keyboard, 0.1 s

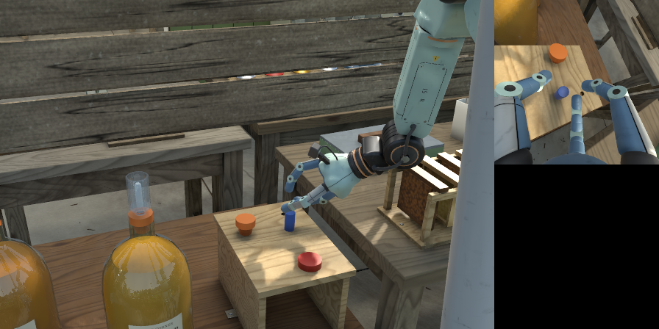R 104 539 945, -75 60 27, 34 0 94, 41, tips 0 -51 147, 15 9 146, -15 9 147. Base. Camera 1406, 0 44 90, 100 -1 0

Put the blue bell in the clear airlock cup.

> d1 f8
